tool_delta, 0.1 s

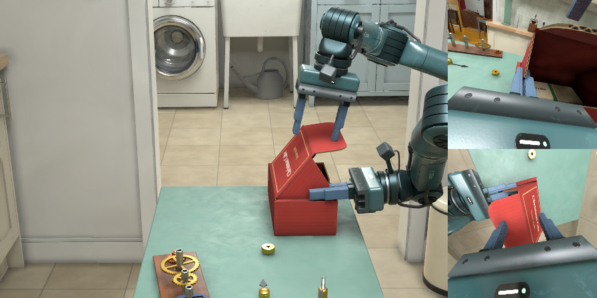R 172 449 1301, -19 98 -1, -98 -19 0, 66. L 167 555 1243, -100 8 1, 1 0 100, 3. Base. Camera 642, -1 35 94, 100 1 0

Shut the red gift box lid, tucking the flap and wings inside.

R499496530509499500501 L502500501500500499502 B500500500
